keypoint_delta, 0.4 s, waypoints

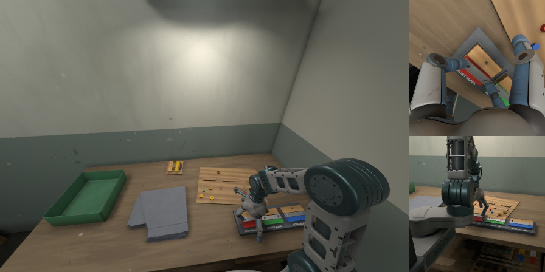R 231 706 372, 1 100 1, 99 -2 12, 62, tips 0 -40 156, 97 0 156, 0 42 157, -97 0 156. Base. Camera 773, 0 52 85, 100 0 0

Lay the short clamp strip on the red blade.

R500513500515499502486499498t500513496i500500500m500478493r499500500 B500500500
